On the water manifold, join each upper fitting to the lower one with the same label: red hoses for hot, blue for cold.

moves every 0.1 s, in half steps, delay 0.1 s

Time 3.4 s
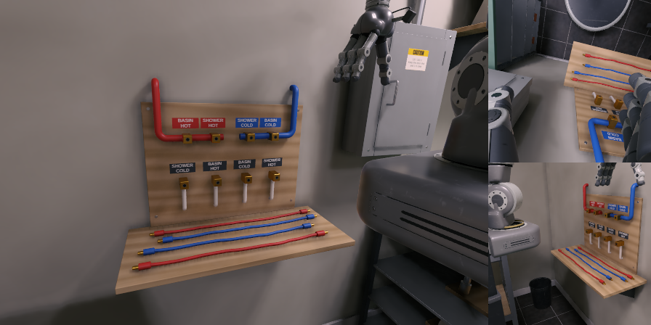C514 R592481434500600500412500452152t500408676i530590678m500590678r470590678e589397336

hold
Ri500503499r500503499
Ri500513494r500513494
Ri500520490r500520490
Ri500527483r500527483
Ri500521485r500521485
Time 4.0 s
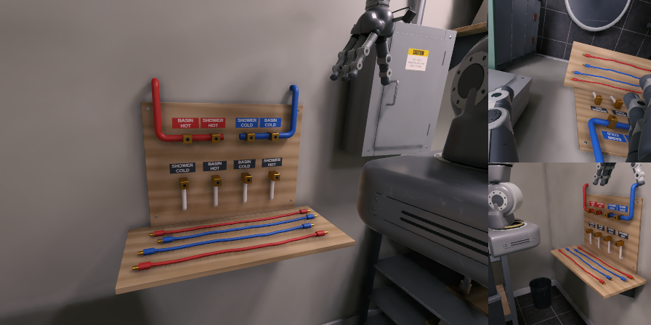C514 R592481434500600500412500452152t500408676i530606671m500590678r470606671e589397336

Ri500513489r500513489
Ri500507494r500507494
hold
hold
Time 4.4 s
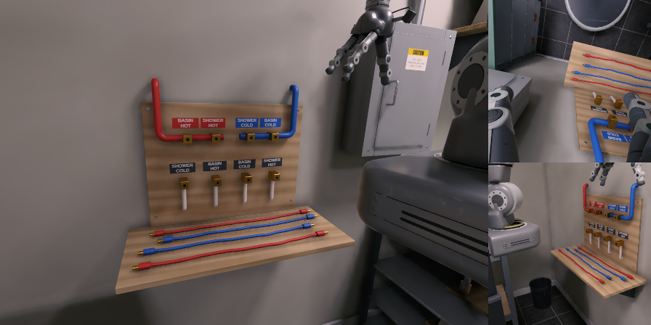C514 R592481434500600500412500452152t500407676i530624657m500590678r470624657e589397336

B500500505
B500500518
B500500535
R497500500 B500500551
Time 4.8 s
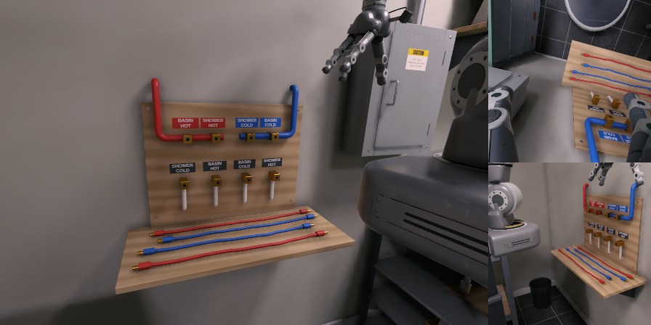C514 R588481434500600500414500449152t500407676i530625657m500590678r470625657e588397336

R496500498 B500500561
B500500565
B500500564
B500500558
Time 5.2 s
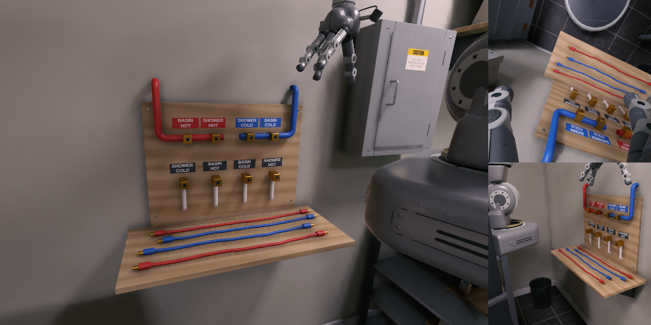C514 R565481430500600500425500434152t500407676i530625657m500590678r470625657e584397334

B500500547
B500500532
R501500502 B500500515
R504500502
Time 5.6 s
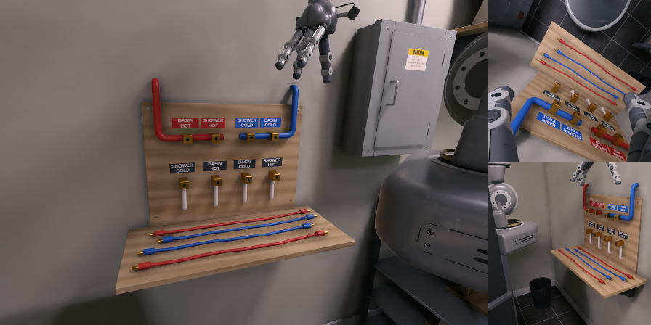C514 R549481425500600500434500425152t500407676i530625657m500590678r470625657e580397333

hold
hold
hold
R502506499500504500500t500502500m500498500
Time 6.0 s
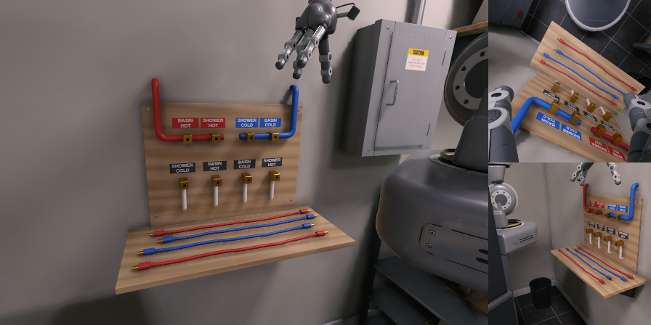C514 R550481425500600500434500425152t500407676i530625657m500590678r470625657e580397332

R504516499500508500500t500511500m500489500
R507528499500514500500t500512500m500488500
R508540501503520500500t500510499m500490499
R511554501503526500500t500508499m500490499
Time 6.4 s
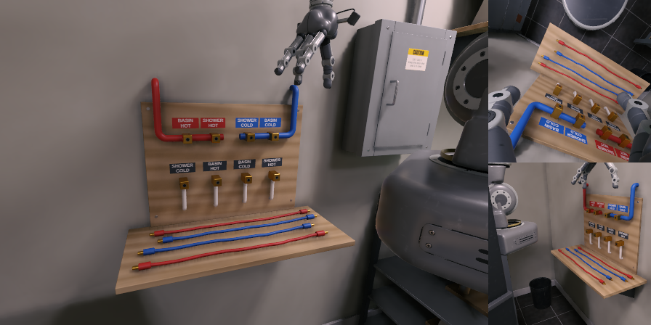C514 R551486425500600500428500431136t500418677i530625657m500579679r470625657e580397333

R514564498503530500500t500507500m500489500
R517570499503534500500t500507500m500488500
R517572499503536500500t500507500m500488500
R519574497503536500500t500507500m500488500
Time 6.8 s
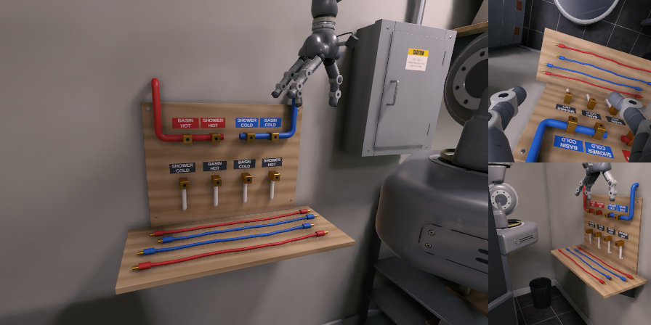C514 R554501425500600502413501451115t500427676i530625657m500565678r470625657e580397334

R517574499503536500500t500508499m500488500
R517574499504538499500t500508499m500488500
R517574499504538499500t500509500m500488500
R519574497503536500500t500509500m500488500
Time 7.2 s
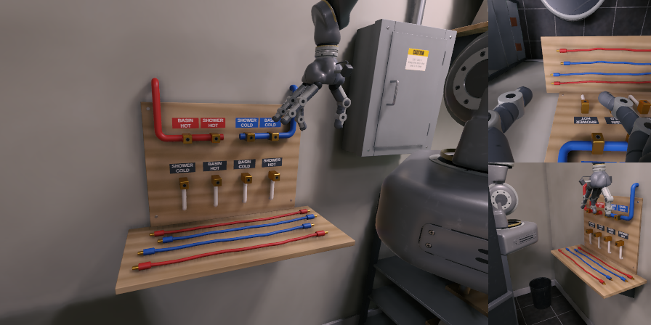C514 R558517425502600504403503478091t500435676i530625657m500550678r470625657e579398339

R517574499503536500500t500510500m500488500
R517574499503536500500t500510500m500488500
R516574500503536500500t500510500m500488500
R514572501504536499500t500511500m500488500
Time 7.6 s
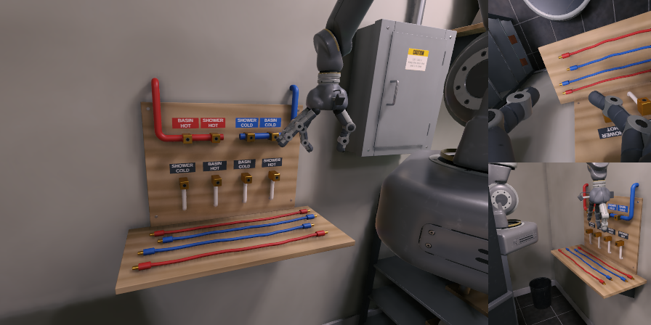C514 R562534425503600504400503506066t500446676i530625657m500536678r470625657e577400347

R513570502504536499500t500512500m500488500
R511570504504536499500t500512500m500488500
R510568505502536499500t500512500m500495500
R508566509502536499500t500512500m500495500
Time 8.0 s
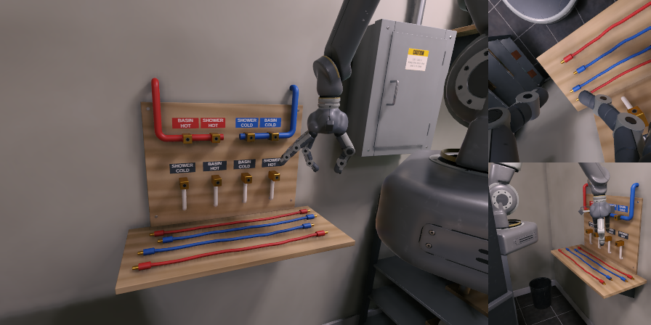C514 R565550425505600505406503534039t500459676i530625657m500522678r470625657e574404358

R503562513503536497500t500512500
R502560514503536497500t500513500
R499560517503536497500t500512500
R498558520502536499500t500508497i500497503m500485494r500497503
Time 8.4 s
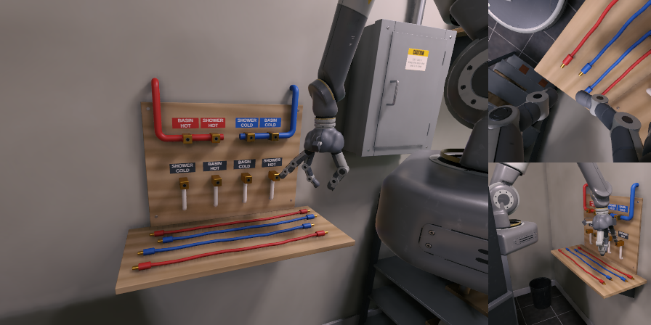C514 R566564428508600504419504559022t500473676i530625657m500518678r470625657e567411370

R495556522502536499500t500503500i500500501m500499500r500500501
R495554522503536497500t500508497i500498502m500491496r500498502
R494554524503536497500t500516494i500496504m500481491r500496504
R494552524502534499500t500500501i500501499m500506502r500501499
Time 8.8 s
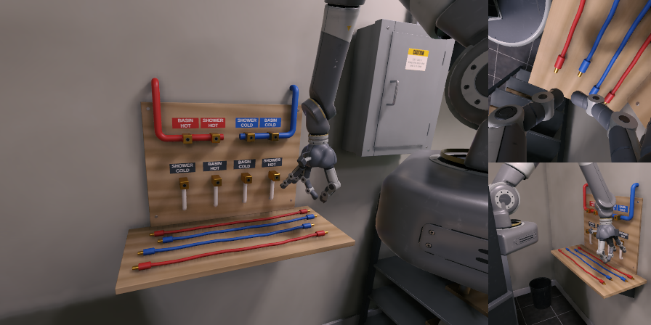C514 R565576433511599502439505579004t500481674i530623659m500510675r470623659e560421380

R495550522502532499500
R497542518502528499500
R496532514502522499500
R496522508502516499500
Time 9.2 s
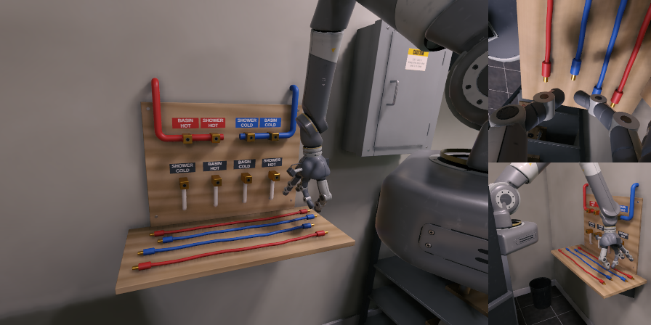C514 R564587438513599500460505591012t500480675i530625657m500517678r470625657e554431388

R498514504500510500500
R500506503500504500500
hold
hold
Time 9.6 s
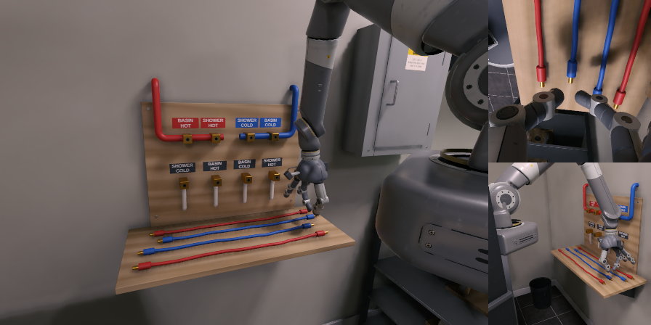C514 R564589439513599499466506594014t500480676i530625657m500518678r470625657e552435390

hold
R492508496
R479520491500502500500
R466532487
R457540484500502500500
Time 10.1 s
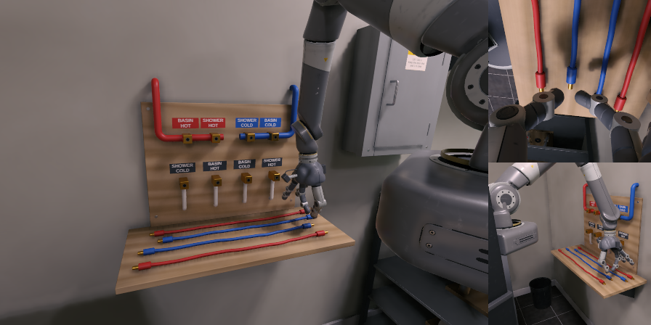C514 R561592438513599499466506594014t500480676i530625657m500518678r470625657e550436391

R466544487500502500500
R477538491
R490528495
R499518498t500504500m500496500
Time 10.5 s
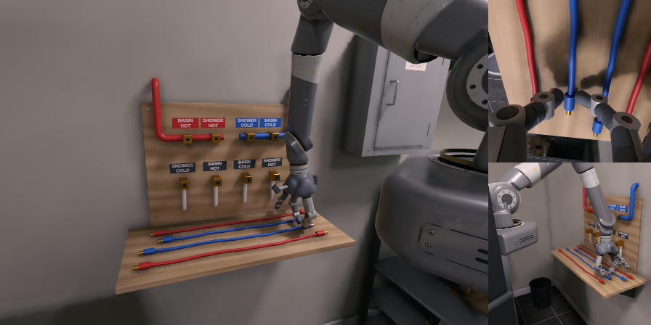C514 R554601435513599498468506594014t500480676i530625657m500518678r470625657e544443393

R503512500t500505500m500495500
R503512500m500495500
R503510497500502500500t500505500m500496500
Rt500505498i500499501m500494498r500499501
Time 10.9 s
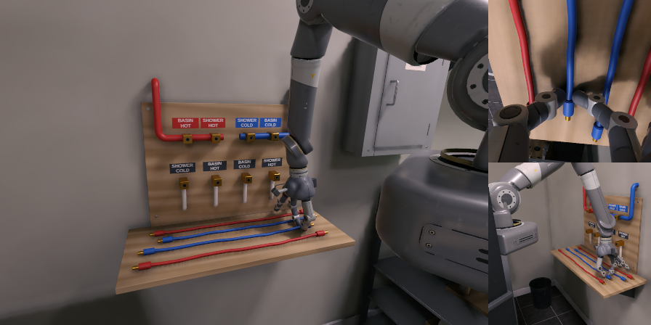C514 R554603436513599499468505594007t500483676i530625657m500514677r470625657e544445394

Rt500517493i500496503m500476489r500496503
Rt500527486i500493506m500461477r500493506
Rt500530483i500493506m500457472r500493506
Ri500492506r500492506
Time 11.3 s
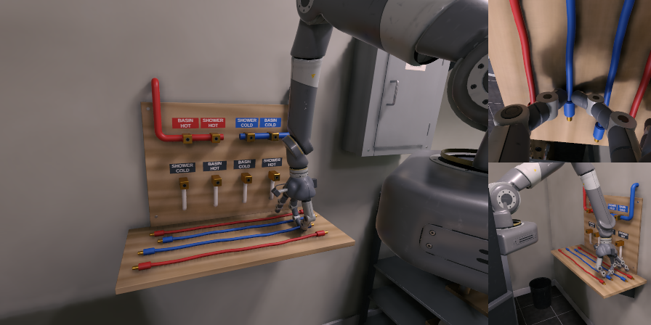C514 R554603435513599499468505595003t500485675i530620661m500512677r470620661e544445394

Ri500492506r500492506
Ri500492506r500492506
Ri500492505r500492505
Ri500492505r500492505
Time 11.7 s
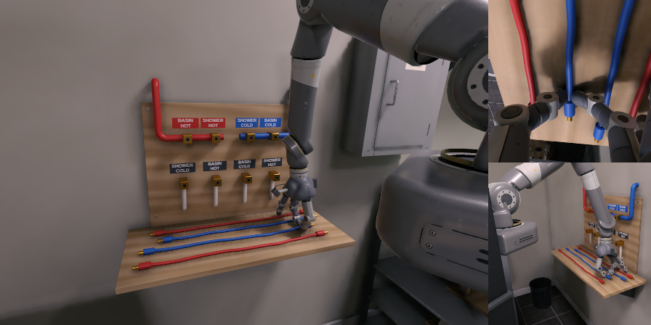C514 R554603435513599499468505595003t500485675i530612668m500512677r470611668e544445394

hold
Ri500492505r500494504
hold
Rr500496502
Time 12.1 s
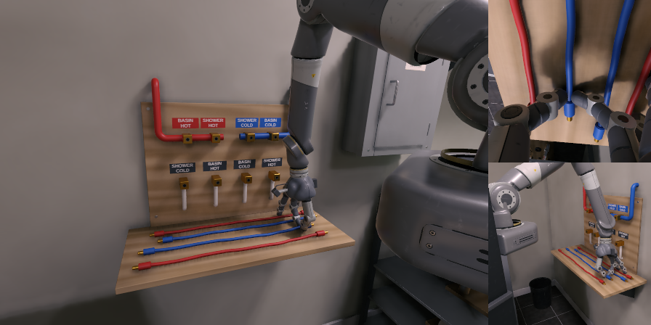C514 R554603435513599499468505595003t500485675i530608670m500512677r470604672e544445394

Rr500499500
Ri500494503r500499500
Rr500497501
Ri500494503r500495502
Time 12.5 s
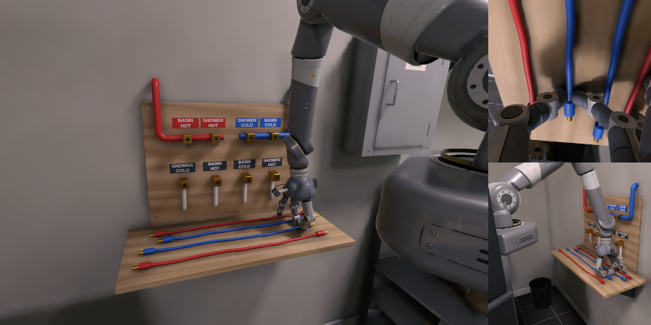C514 R554603435512599500468504595003t500485675i530606671m500512677r470603673e544445394

Ri500493504r500495503
Ri500492504r500494503
Rr500495502
Rr500497501
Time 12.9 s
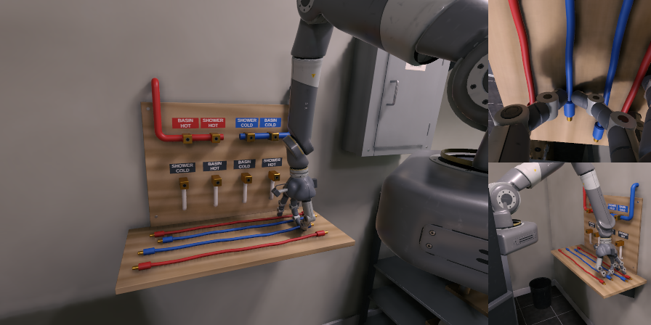C514 R554603435512599500468504595003t500485675i530604672m500512677r470598675e544445394

Ri500492504r500497501
hold
R503506497i500492504
R503504497
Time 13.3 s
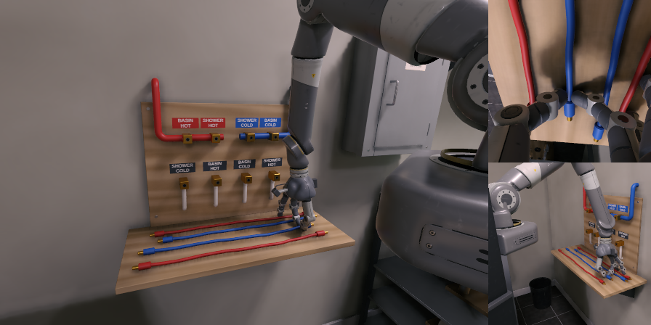C514 R554603435512599500468504595003t500485675i530602673m500512677r470596675e544445394

R503496497
R502488496
R499476496499496498500t500528485m500458474
R496466495500490500500t500523488i500495502m500465480r500496502
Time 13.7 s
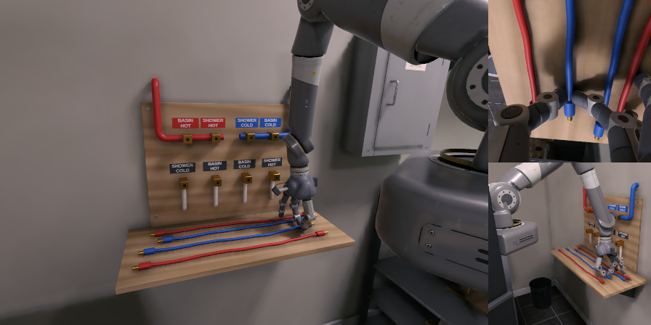C514 R554601435513599499468505595003t500485675i530596676m500512677r470595676e544444393

R492458491501484502500t500518491i500493503m500472486r500493503
R490456488505480503500t500513494i500495502m500480491r500495502
R486456483507474505500i500499500r500499500
R482458479507470505500t500517493i500503499m500475488r500503499
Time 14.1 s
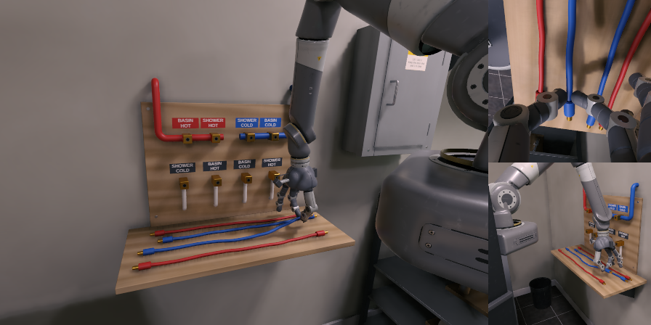C514 R552592433511599504456501590004t500485675i530590678m500512677r470590678e546436388

R479460478507468505500t500520491m500471485r500504498
R476464478508466506500t500523489i500503499m500467482
R475468480508464509500t500526487m500463478r500502499
R474470482508464509500t500528484i500501499m500459474
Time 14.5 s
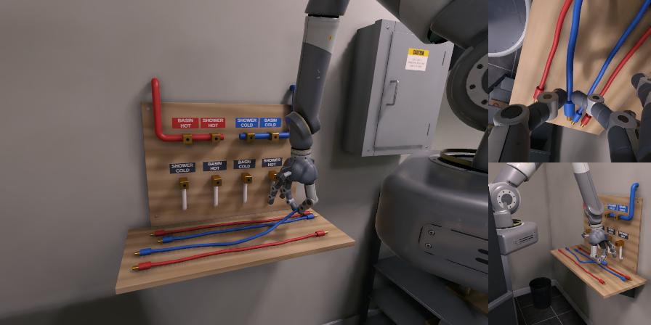C514 R547584428504599512434493575003t500485675i530593677m500512677r470593677e551426381

R471472485505466509500t500530483m500457472
R467476489505466509500
R467478492503464510500
R465478496501464510500
